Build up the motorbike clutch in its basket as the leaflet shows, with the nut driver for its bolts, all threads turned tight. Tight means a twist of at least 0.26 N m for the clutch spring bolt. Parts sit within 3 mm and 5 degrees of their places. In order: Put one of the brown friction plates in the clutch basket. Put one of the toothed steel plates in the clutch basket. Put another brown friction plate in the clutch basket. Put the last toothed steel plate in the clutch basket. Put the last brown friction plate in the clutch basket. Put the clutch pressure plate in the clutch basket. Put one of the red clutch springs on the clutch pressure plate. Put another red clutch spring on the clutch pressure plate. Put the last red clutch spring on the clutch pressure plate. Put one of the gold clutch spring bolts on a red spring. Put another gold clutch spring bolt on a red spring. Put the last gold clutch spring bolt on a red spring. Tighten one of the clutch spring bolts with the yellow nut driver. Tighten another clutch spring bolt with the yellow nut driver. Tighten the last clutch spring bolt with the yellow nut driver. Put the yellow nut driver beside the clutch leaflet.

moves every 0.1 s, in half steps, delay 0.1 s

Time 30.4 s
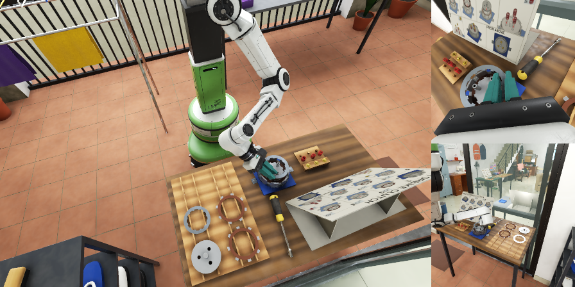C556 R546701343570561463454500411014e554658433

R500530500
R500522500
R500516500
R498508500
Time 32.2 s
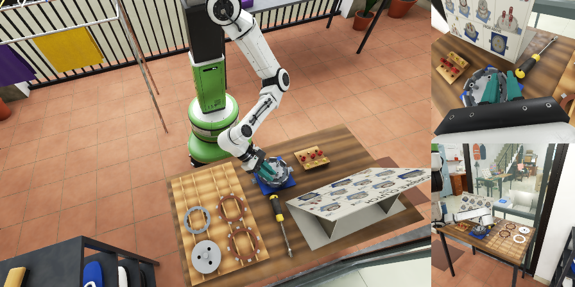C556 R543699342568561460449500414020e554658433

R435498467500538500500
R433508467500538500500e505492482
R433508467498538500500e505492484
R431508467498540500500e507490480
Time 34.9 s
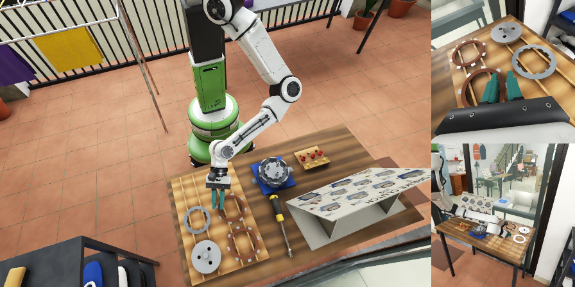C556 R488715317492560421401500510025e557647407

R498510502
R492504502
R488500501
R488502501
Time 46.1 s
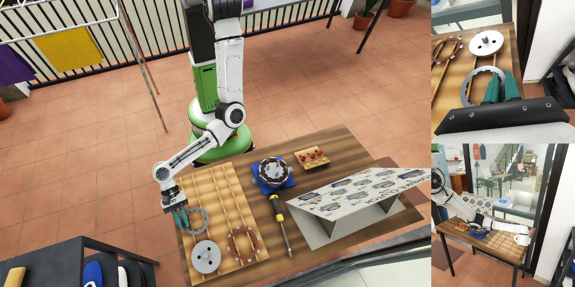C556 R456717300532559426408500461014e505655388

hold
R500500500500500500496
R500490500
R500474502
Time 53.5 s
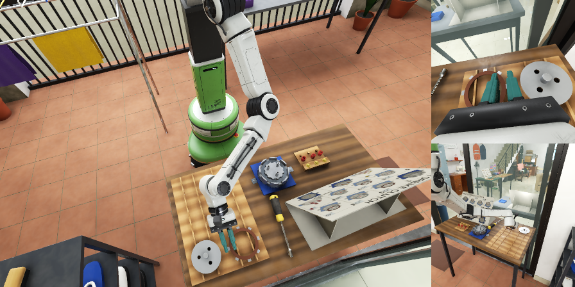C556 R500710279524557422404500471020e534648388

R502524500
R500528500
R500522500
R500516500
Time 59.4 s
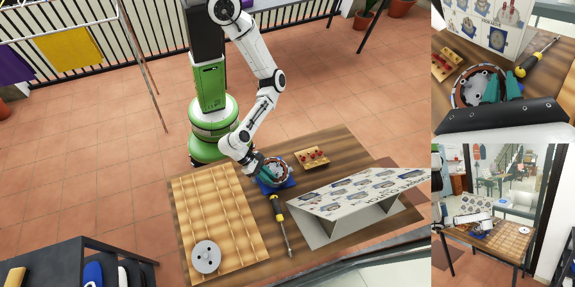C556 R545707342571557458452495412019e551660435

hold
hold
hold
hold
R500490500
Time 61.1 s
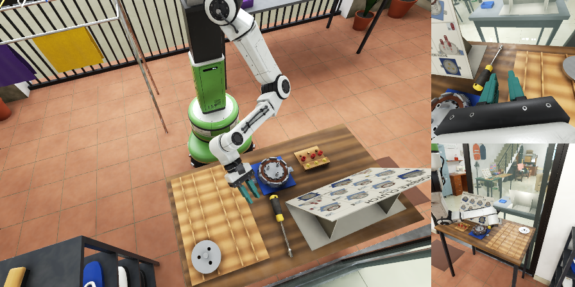C556 R520696314542556429415497447025e553655416

R435500433498540500500e500480452
R435500433500538500500e500474446
R435500433500538500500e501470440
R433502435500540500500e499464438
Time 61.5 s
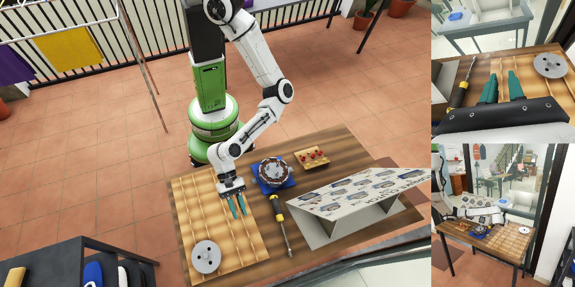C556 R506696300522556420404498472025e552650405

R435502435500540498500e497460434
R435502435500540498500
R435502437500540500500
R438508441500538500500
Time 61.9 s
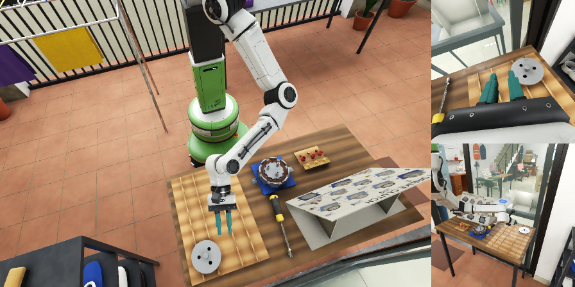C556 R492697286499556417400499501025e550641390

R440518445500538500500
R448528452500536500500
R462530462500530500500
R475528475500522500500
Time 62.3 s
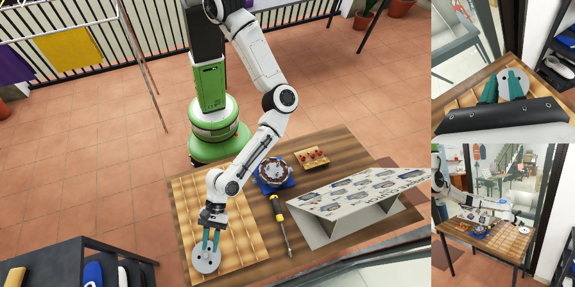C556 R480701275478556420404500526025e543631376

R485520485500514500500
R492510492500508500500
R498504498
hold
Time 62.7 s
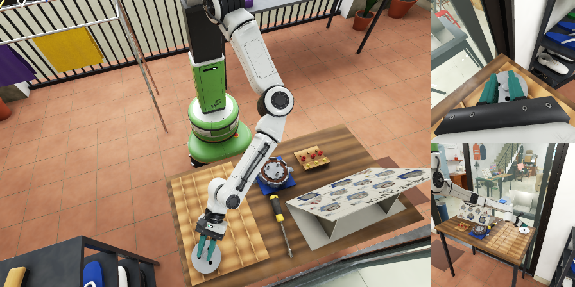C556 R477705272471556422406500535025e540628373

hold
hold
hold
R500516500500500500504
R498532500
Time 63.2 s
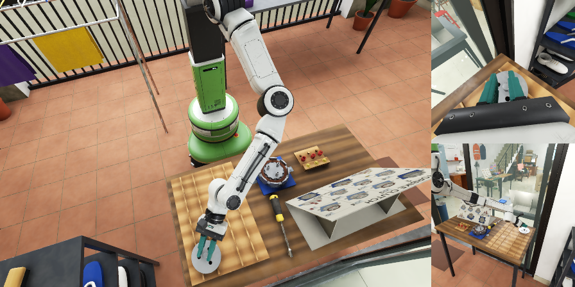C556 R477705272471556422406500535025e540628373

R498534502
R498524502
R502512500
R500504500
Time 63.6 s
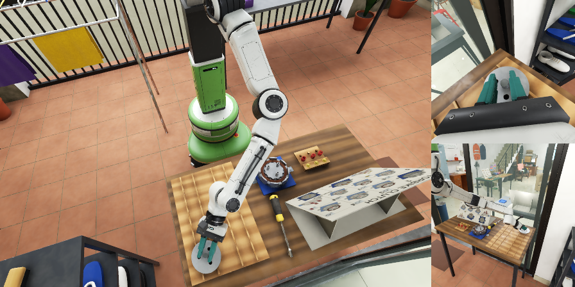C556 R477712272471556422406500535029e536631373

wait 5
R500500500500500500493
hold
hold
hold
hold
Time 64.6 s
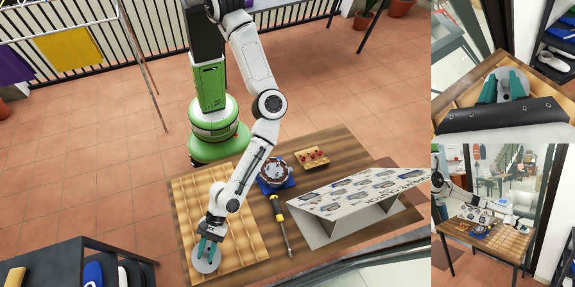C556 R477712272471556422406500535027e536632373

R500498500500500500493
hold
R500498500500500500493
hold
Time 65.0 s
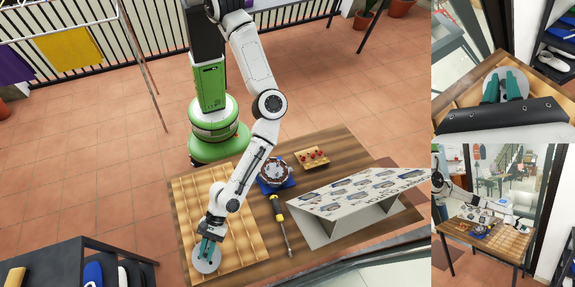C556 R477712272471556422406500535017e536631373

R500498502500500500493
R500490500500500500504
R500472500
R506454506500496500500
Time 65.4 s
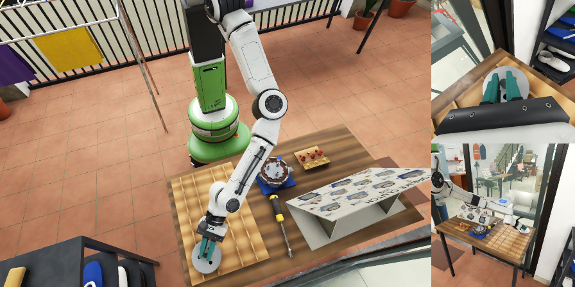C556 R477711272471556422406500535017e537630372

R517442517500488500500e547504528
R531448531500480500500
R546468546500472500500
R556484554498464500500
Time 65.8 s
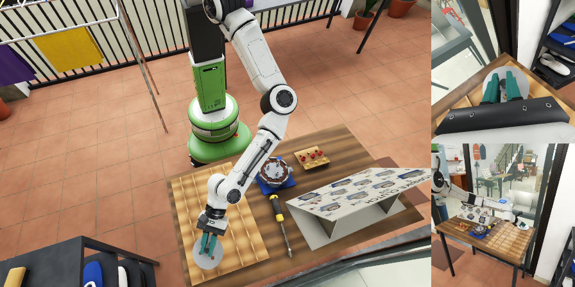C556 R481700277479556420403500525017e547634382

R560490557498460500500
R560492557498460500500
R560492559500462500500
R557492560500462500500
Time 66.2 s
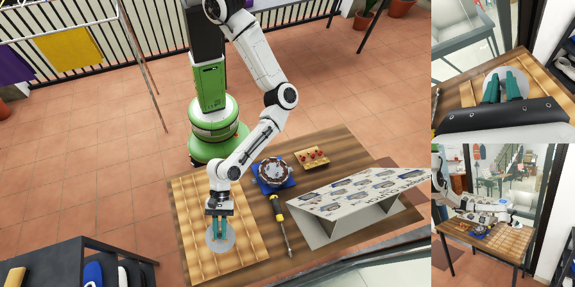C556 R492698287499556417400500501017e550643394

R557492560500460498500
R557494560500460498500e489540560
R557494560500460500500
R557494562500460500500
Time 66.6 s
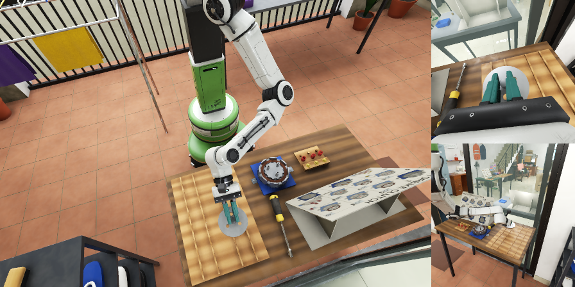C556 R506696302525556421405500470017e550653410

R557494562500462500500
R557494564500462500500
R557494564500460498500
R555496564500460498500
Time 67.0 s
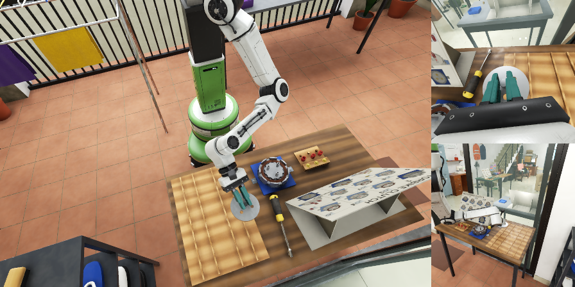C556 R517695313543556429415499448017e550656417

R555498564500462500500e488518536
R557498564500462500500e490516536
R555498566502460500500e491514532
R555500566502460498500e493510528
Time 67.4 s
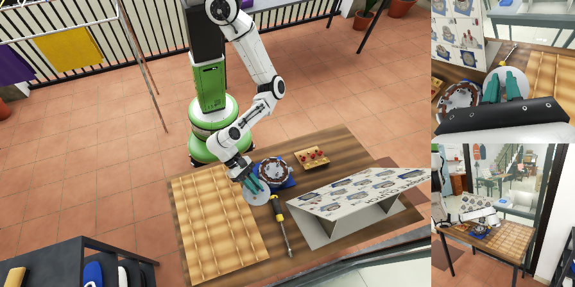C556 R529694327561556444432499426017e548660425

R553502566500462498500e495508528
R553502566500462498500
R553504566500462500500e493508530
R549504562500464500500e478516537
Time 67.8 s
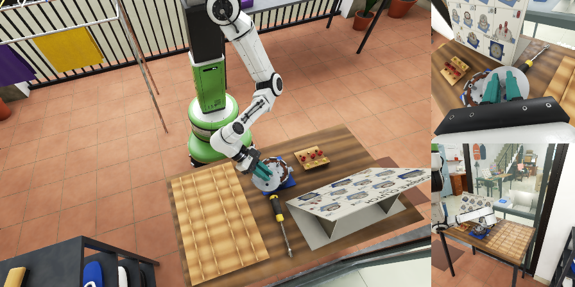C556 R542694343576556465459500409017e548662433

R540504552502470500500e466522537
R526502539502478500500e467518529
R517502525500486498500e475512519
R511500514500492498500e484508511
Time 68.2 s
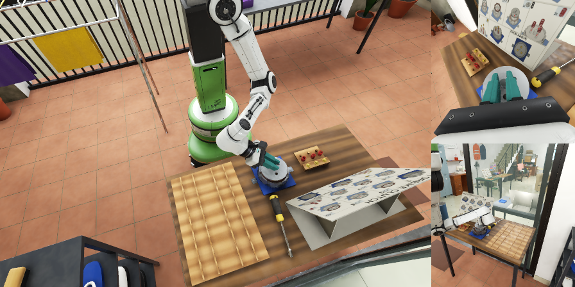C556 R550694353581556481477500403017e542665440

hold
hold
hold
hold
hold
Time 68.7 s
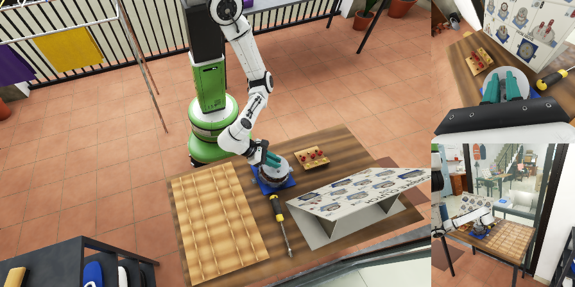C556 R551695354581556483480500402017e541666440

R500500500500498500500
R500502502e484506503
R498506502500498500500e478510507
R498508500500498500500e480508507
R500508500e486506503
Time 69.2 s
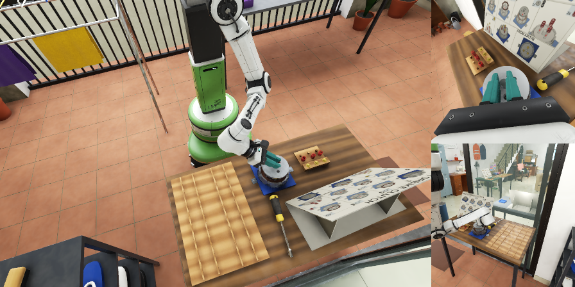C556 R551696354582556485481500402017e537667441

R500510500
R500510500
R500510500
R498510500
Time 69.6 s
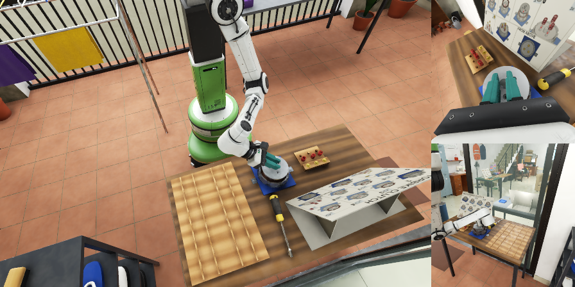C556 R551698354582556485482500402017e536668441

R500510500
R500510500
R500510502
R500510502
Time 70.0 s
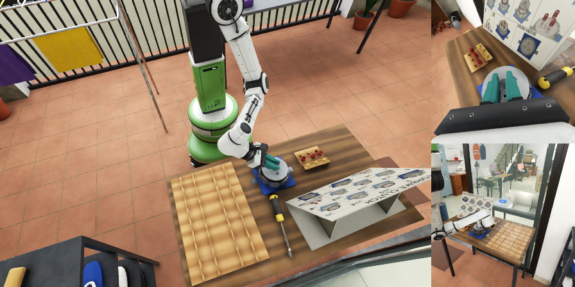C556 R551700354582556485481500402017e536668442

R500510500
R500508500
hold
hold
